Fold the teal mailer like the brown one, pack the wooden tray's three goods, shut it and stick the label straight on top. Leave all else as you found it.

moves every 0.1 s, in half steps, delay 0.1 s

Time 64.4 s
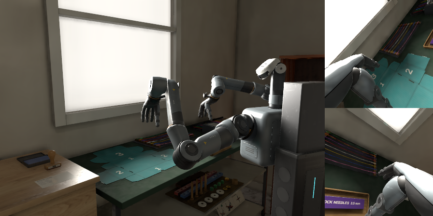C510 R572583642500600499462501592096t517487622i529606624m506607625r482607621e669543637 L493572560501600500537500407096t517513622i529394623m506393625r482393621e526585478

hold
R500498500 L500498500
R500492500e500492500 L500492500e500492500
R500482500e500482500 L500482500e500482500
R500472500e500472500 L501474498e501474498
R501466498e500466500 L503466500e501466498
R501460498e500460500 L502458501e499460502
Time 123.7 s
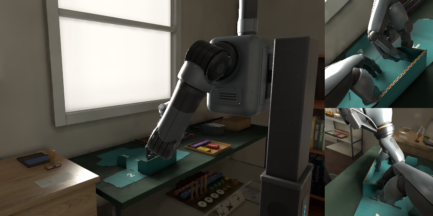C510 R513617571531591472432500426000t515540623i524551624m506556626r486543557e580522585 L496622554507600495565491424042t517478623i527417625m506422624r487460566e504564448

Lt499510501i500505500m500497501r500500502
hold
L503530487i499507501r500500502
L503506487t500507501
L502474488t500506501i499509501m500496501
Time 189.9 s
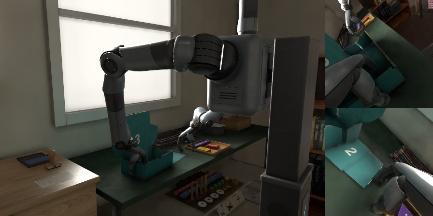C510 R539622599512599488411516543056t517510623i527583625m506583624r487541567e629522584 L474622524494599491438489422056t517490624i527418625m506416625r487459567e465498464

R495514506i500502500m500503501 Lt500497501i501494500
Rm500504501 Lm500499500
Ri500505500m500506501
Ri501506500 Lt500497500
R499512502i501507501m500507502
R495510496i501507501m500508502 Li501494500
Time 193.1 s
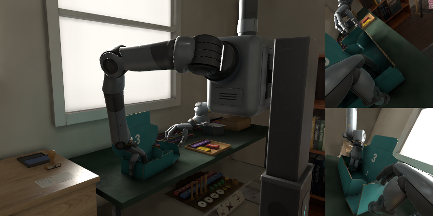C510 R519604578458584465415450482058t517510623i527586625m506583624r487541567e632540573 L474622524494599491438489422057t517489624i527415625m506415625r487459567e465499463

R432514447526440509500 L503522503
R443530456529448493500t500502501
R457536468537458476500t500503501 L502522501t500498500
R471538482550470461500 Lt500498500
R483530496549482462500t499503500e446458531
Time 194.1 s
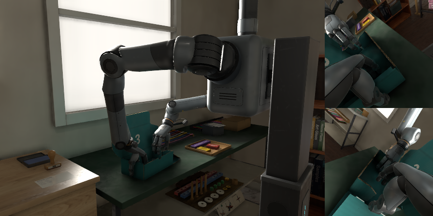C510 R503611565492599489442487419055t516512624i527583625m506583625r487541567e600539581 L474622524494599491438489422057t517490623i527416625m506416625r487459567e465499464

R497504503499500502500t501502500i500498500m500498500
R502498507488498508500t501504500i500495500m500495500 Li501494500
R509492515476498517500 L500522500t500497501i500495501
R517492524472500519500t500504500i500495500m500495500
R520492532475500515500t500504500i500495500m500495500 L500524497t500496500
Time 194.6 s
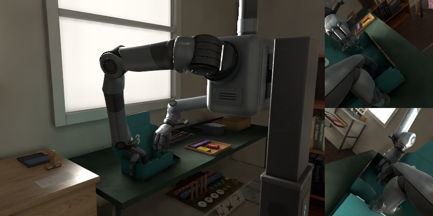C510 R504610566486597481444477420049t517514624i526579625m506579625r487541567e602540580 L474622524494599491438489422059t517491623i527415624m506417624r487459567e465499464

R521494538485500509500t500504500i500495500m500495500 L500526497t500497500i500497500
R520498539t500504500i499495500m500495500 Lt500495500i500502500m500502500r500500499
R521502538504500495500t500504500i499494500m500495500 Lt500492500i500505500m500504500r500500497
R519504534510500490500t500499500i499494500m500495500 Lt500494500i500504501m500503500
R514510530519500487500i499494500m500495500 Lt500496500i500503500m500502500r500500497
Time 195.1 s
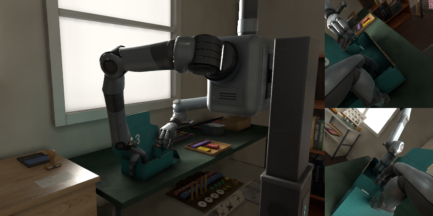C510 R510608574479594472446465424036t517520624i526572625m506572625r487541567e606540580 L474622524494599491438490422058t517490623i527415624m506417624r487459566e465499463

R513514526524500483500i499494500m500495500e505474517 Lt500498500i500502500m500499500r500500497
R508518519528500479500i499494500m500495500e499472517 Lt500499500
R503520513528500479500i499494500m500495500 Lt500499500m500498500
R499518507526500480500i499494500m500495500 Lt500499501i500501501r500500501
R498514506524500483500i499494500m500495500 Lt500499501
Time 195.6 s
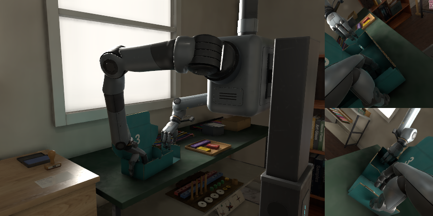C510 R515612580497600496442495418029t517517624i525561625m506564625r487541567e606534584 L474622524494599491438489422057t517491623i527415624m506419624r487459561e465499463

R498510506519500487500i499493500m500495500 Lr500500502
R498508506513500490500i499493500m500495500 Lt500498500r500500502
R499504507508500493500m500495500 Lt500495500
R501504506m500495500 L498526496t500493500i500503501m500501500r500500499
R501502506i500498499m500495500 Lr500500497
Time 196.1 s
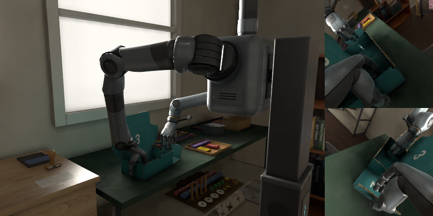C510 R515613581506599509443511419021t517517624i524553625m506557625r487541567e604533584 L474622524494599491438490422060t517492623i527415624m506418624r487459564e465499463

R501502506t501510499i500496499m500498499 Lt500496500i500502500
R498502506t500506500i500500499m500498500 Lt500498500i500501500m500499500
Rt500506500 Lr500500501
Rt500509498i500496498m500496498r500500499 Lt500499501
Rt501517496i499494497m500492496r500500497 Lr500500502
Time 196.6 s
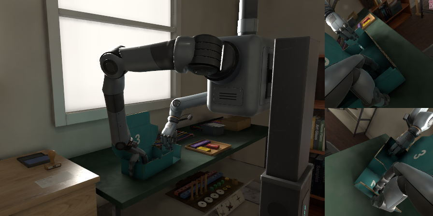C510 R516613582506599509443511419009t517524624i524548624m506552625r487541567e604532585 L474622524494599491439490422058t517491623i527415624m506418624r487459562e465499463

Rt502523493i499492496m500490494 Lt500499501
Rt502519494m500493496r500500497 Lt500498500i500501501r500500502
R496504502t502521494i499490496m500493498r500500497 Lt500495500i500502501r500500501
R494504501m500493498r500500497 Lt501491500i500504501m500502500r500500499
Ri499488495m500491497r500500497 Li500503501m500501500r500500497
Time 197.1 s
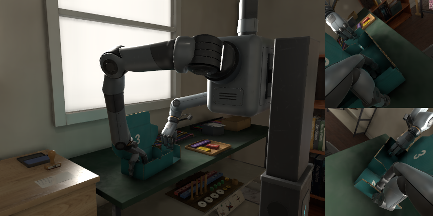C510 R516613582506599509443511419000t517531622i523546623m506546622r487541563e604532585 L474622524494599491438490422060t517493623i527415624m506418624r487459564e465499463

Rm500492496r500500497 Lt500495500
Lt500498500i500502500m500499500r500499498
Rt503521493r500501497 Lt500499500
R496500502501502498500 Lt500500501i500501500m500498500r500500501
R493492497505502497500 Lr500501502
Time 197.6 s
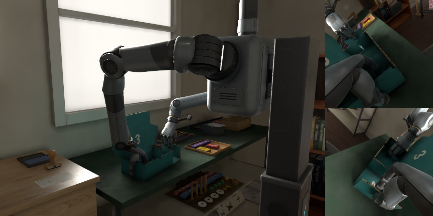C510 R516613582506599509443511419000t517531623i523545623m506545623r487541558e604533584 L474622524495599491438490422057t517490623i527415624m506418624r487459561e465499463

R489482491508502493500m500492495r500501499 Lr500501503
R484476487510502490500 Lt500498500i500501501
R481472482514500489500 Lt500494500i500502501m500500501
R478468477514500489500 Lt500491500i500504501m500502500r500499498
R474468471516500487500 Lt500493500i500503501r500500497
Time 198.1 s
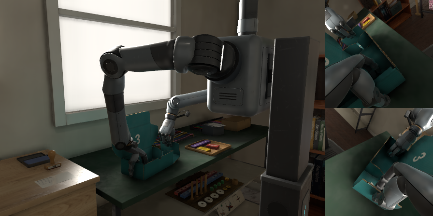C510 R513607579512598518443522421000t517531623i523545623m506545623r486542557e602530586 L474622524494599491438490422060t517492623i527415624m506418624r487460564e465499463

R471472466516500487500 Lt500495500m500501500r500500497
R467476461516500487500 Lt500498500i500502500m500499500r500500499
R464480458519500487500 Lt500499500
R463486457519500487500 Li500501500m500498500r500500501
R463492454516502487500i499490495m500491494e435496485 Lt500499501i500501501r500500502
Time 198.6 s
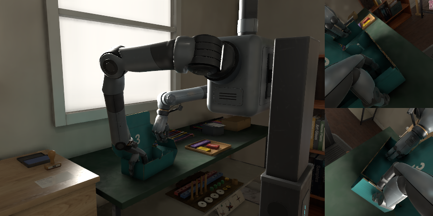C510 R507599569523591533447541426000t517531623i523545623m506545623r486542556e591529585 L474622524495599491438490422057t517491623i527415624m506419624r487459561e465499463

R464500458514502489500
R468504464513500490500 Lt500499501r500500502
R477506474509500492500 Lr500500502
R486504489 Lt500495500
Lt500491500i500504501m500502500r500500499
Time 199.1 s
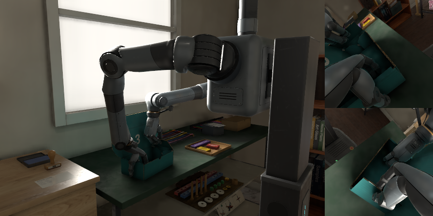C510 R499598559532583545451556432000t517531623i523545623m506545623r486542556e576529580 L474622524495599491438490422061t517493624i527415624m506417624r487459564e465499463

R497502503500500500500 Lt501489500i500505501m500503500r500500497
Rm500489493 Lt500492500i500504500m500502500
Lt500496500i500503500r500500497
R496502502t502514496i499492497m500492496 Lt500498500i500502500m500499500r500499498
R496500502t501504499i500498499m500498499 Lt500499500m500498500r500499499
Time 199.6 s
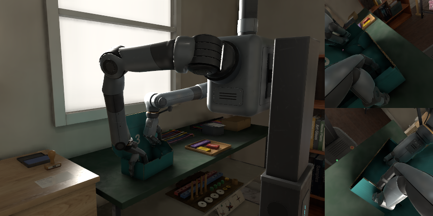C510 R499598559533583546452556433000t517531623i523545623m506545623r486542556e575529580 L474622524495599491438490422055t517489623i527415624m506420624r487459561e465499463

R496496502t500499500i500501500m500501500 Lt500500501i500501501r500500501
R496492499t500499500i500502500m500502500 Lr500501502
R499484504497504503500t500499500i501506502m500502500 Lr500501503
R511474524490514512500t500499500i500504501m500503500 Lt500498500m500499500
R526468547480528525500t500496499i501512500m500509500r500499502 Lt500496500i500502500r500500502
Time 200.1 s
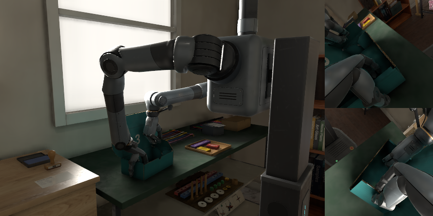C510 R499596558532583545450555433002t516528623i523545623m506547623r486542556e576528581 L474622524495599491438490422060t517492624i527415624m506418624r487459562e465499463

R541472564472538534500t500490500i502521501m500518501r500499505 Lt500493500i500504500m500502500r500499499
R549478570468544539500t500486500i502524500m500523501r500498506 Lm500502500r500499498
R546492563470544537500t500484501i502519501m500520501r500498506 Lt500495500i500503501m500501500
R543506555473544537500t500485500i502519500m500519500r500499505 Lt500497500i500502501
R539516550473542537500t500492500i501513500r500500504 Lt500498500m500499500
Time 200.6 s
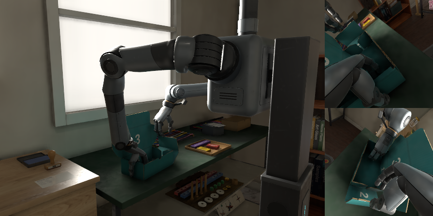C510 R509589572514598515417520447039t516514623i526570624m506571624r487540563e608526587 L474622524495599491438490422057t517490623i527415624m506419624r487459561e465499463

R539520547471540536500t500498500 Lt500499501i500501501r500500501
R536522542471540536500t500502500m500503500 Lt500500501m500499501r500501502
R531526535474540535500t501504500
R520530526475540534500 Lt500498500m500499500r500501502
R510532519474538533500t500502500 Lt500493500i500502500m500501500r500500501
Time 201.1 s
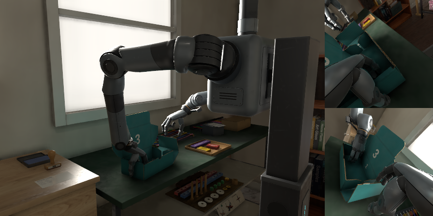C510 R519593582480598490404479483058t517509623i527583624m506583624r487540566e634525581 L474622524495600492438490422060t517493624i527415624m506418624r487459563e465499463

R506542512472538534500 Lt500490500i500504501m500502500r500499498
R505552509473542537500e519530474 Li500504500r500500497
R505558509473542537500e502520488 Lt500495500i500503500m500501500r500500497
R505558509475540537500e492530488 Lt500498500i500502500m500499500r500499498
R504556508476536532500 Lt500499500m500498500
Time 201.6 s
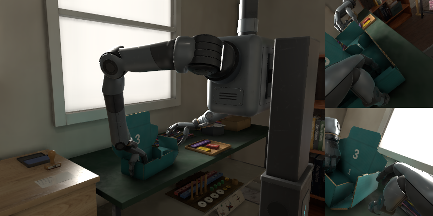C510 R521605585441579481421448532056t517510623i527583624m506583624r487540567e640534573 L474622524495600492439490422055t517489623i527415624m506420624r487459561e465499463

R502552504480532528500 Lt500500501r500500501
R499538502486522520500 Li500501501r500501502
R499526502491514511500 Lt500499500r500501503
R496514505496508505500 Lt500498500
Lt500496500i500502501
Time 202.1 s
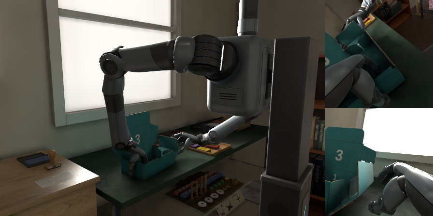C510 R521614585424563487441441555056t517510623i527583624m506583624r487540567e638544567 L474622524495600492438490422059t517492623i527415624m506418624r487459562e465499463

Lt500497500
R497502503
Lt500498500
Lt500499500m500499500r500500501
R493502499498500499500 Li500500501
R488502493497500495500
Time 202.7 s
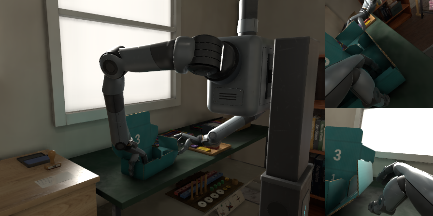C510 R521614585423563487442441556056t517510623i527583624m506583624r487540567e638544567 L474622525495600492438490422059t517492623i527416624m506418624r487459564e465499463

R480500484498500490500 Lr500500501
R473498476500502487500
R466492469505498484500e499508492 Lr500500501
R458480463514490483500e477474538
R456478459524482480500e454440579
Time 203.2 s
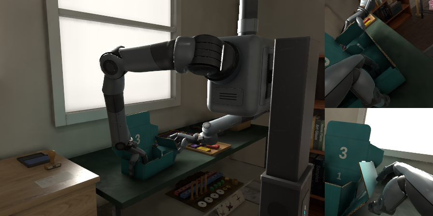C510 R515612578430570488436445554056t517510623i527583624m506583624r487540567e639546564 L474622525495600492438490422059t517492623i527416624m506417624r487459565e465499463

R457486460534468474500e437424590
R462492464538452472500
R463496470535434472500
R466500478530422470500i500499501
R469506472522420469500m500503502
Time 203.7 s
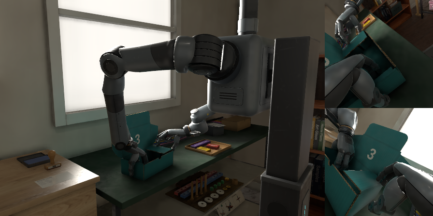C510 R506608571454588489411454497053t517510623i527583625m506577622r487540567e617522588 L475622525495600492438490422060t517494623i527417625m506417624r487459565e465499463

R469514462518424468500m500507503 L497526495
R473520457514438467500m500512505
R478526467514450470500m500518507
R482514500518448478500i500500499m500507502 Li500499500
R497510500515442484500e447502493
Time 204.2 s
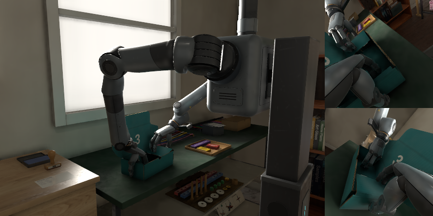C510 R501611564482597486418478447059t516509623i527583625m506587625r487540567e595511592 L474622524495600492438491422059t517491623i527415624m506417624r487459565e465499463

R504508498513446490500m500501500e458506492 L498524496
R501506493511456493500m500498500 Lm500499501
R498504496505476497500t501505500i500498500m500499499 L498524496
Rt501509500i500495500m500497499r500500498
Rt501511499i500494500m500496498r500500497
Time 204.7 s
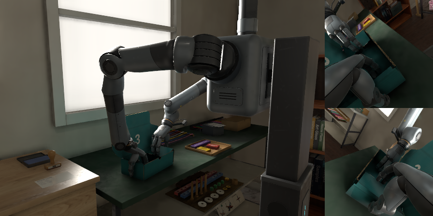C510 R502612563493599491442488419058t517510623i527583624m506587625r487540566e586512590 L474622524495600492438491422059t517492623i527415624m506418624r487459565e465499463

R497504503t500510499i500494500m500496499 L498524496
Rt500506500m500497500r500500497
Rt500502500r500500497
Rm500499500
Ri500498500r500501498
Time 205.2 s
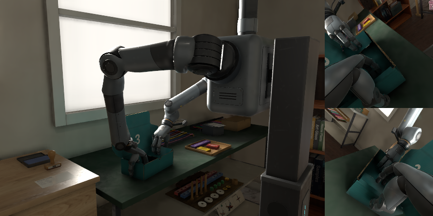C510 R502612563493599491442488419046t517517623i526577624m506583624r487540562e586512590 L474622524495600492438491422059t517492623i527416624m506418624r487459565e465499463

R496504502501500498500t500506500i500497500m500497500r500501500
R493510499508500493500t501515498i500492499m500493499
R491512498510498490500t501518497i499492499m500492499r500501500
R493512502510500490500t501518497i499490499m500492499r500500499
R496512502508500493500t501519496i499492499m500494499r500500498
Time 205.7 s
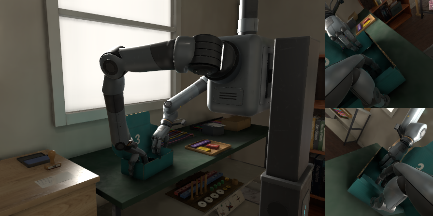C510 R502613564497600496442496419035t517522623i526571624m506575623r487542561e583510589 L474622524495600492438490422059t517493623i527416624m506418624r487459565e465499463

R496510502505500497500t501519496i500492499m500494499r500500498
R494510501503500497500t501520495i500492498m500494499 L498524496
R494510501t501519495i500492498m500494499
R496510502t501520494i500492498m500495499r500501499
R496510502t501520494i500492498m500496499
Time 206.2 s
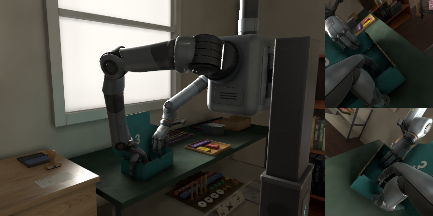C510 R504614565500600501442501419018t517530622i525563623m506566622r487542559e581508589 L474622524495600492438490422059t517493623i527416624m506418624r487459565e465500463

R494510501t501520494i500492498m500496499
R494510501t501519494i500492498m500496499r500500499
R494510501t501520493i499492498m500496499
R494510501t501520493i499490497m500496499
R496508502m500496499
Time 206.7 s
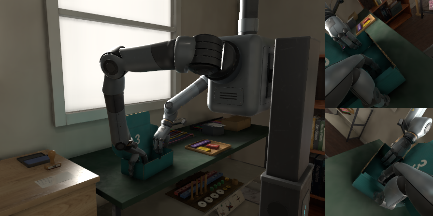C510 R504614567500600501442501419008t517536621i525560623m506561621r487542557e582509589 L474622524495600492438490422059t517493623i527416624m506418624r487459565e465500463

R497508503i499489496r500501499
R498510506
Rt501517494m500495498
Rt501516494
hold
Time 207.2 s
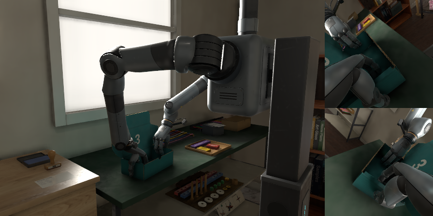C510 R505614567500600501442500419006t517538621i525561623m506561621r486543556e582509590 L474622524495600492438490422059t517492623i527415624m506418624r487459565e465499463

hold
R494516501507500495500
R494524501512500492500e465486492
R493532499512500489500
R493538502509500486500t503518492i499491497m500497499
R495538503503498487500
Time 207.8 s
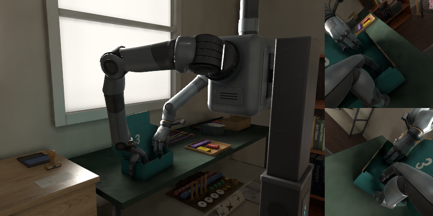C510 R505616567506600508442510419004t516538621i525558622m506559620r486543556e578506589 L474622524494600492438490422059t516492623i527415624m506418624r487459565e465500463

R496536505498500490500
R497536503m500499500
R499536504497500495500
hold
hold
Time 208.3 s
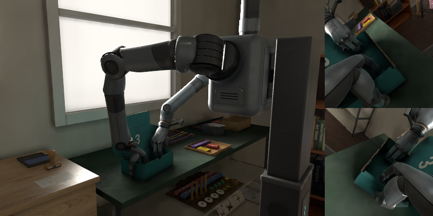C510 R504617567509599510443513419004t516536621i524557622m506558620r486543554e574506587 L474622524494600492439490422059t516492623i527415624m506418624r487459565e465500463

hold
R499536504493502492500
R501536506490502490500
R502538504489502488500
R503538505490502487500
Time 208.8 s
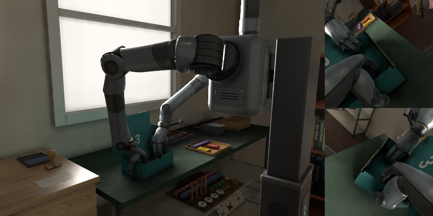C510 R504617567511599508443513419005t516536621i524556622m506558620r486543554e574507587 L474622524494599492439490422059t516492623i527415624m506418624r487459565e465500463

hold
R503538505492502491500
hold
hold
hold
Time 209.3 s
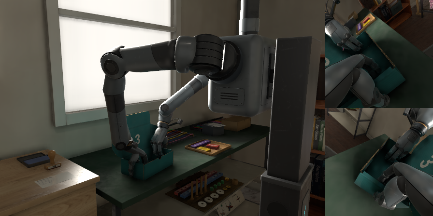C510 R504617566513599508444514418005t516535621i524556622m506558620r486543554e573508586 L474622524494599492439490422059t516492623i527415624m506417624r487459565e465500463

R503540505
R506542505
R506542505
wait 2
R506536505494502495500t504526489i499492497m500498499
R506530505497502497500t505527489
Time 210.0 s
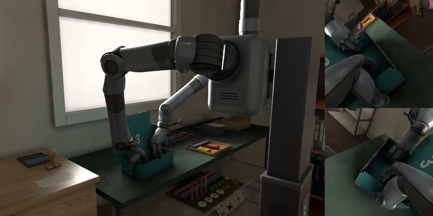C510 R504618566513599508444514418005t516535621i524556622m506558620r486543554e573508586 L474622524494599492439490422059t516492623i527415624m506417624r487459565e465500463

R507524503497504497500
R506518502498504499500m500498499
hold
Ri499490496
hold
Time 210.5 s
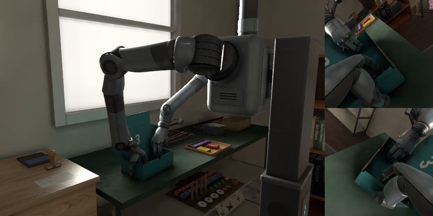C510 R504617567511599510443515419004t517537621i525558623m506558620r486543555e574506587 L474622524495600492439490422059t517492623i527415624m506418624r487459565e465499463

hold
R503528500498500493500
R503536500499500489500
R504540501497502487500m500497499
R504542501496502486500t504526488
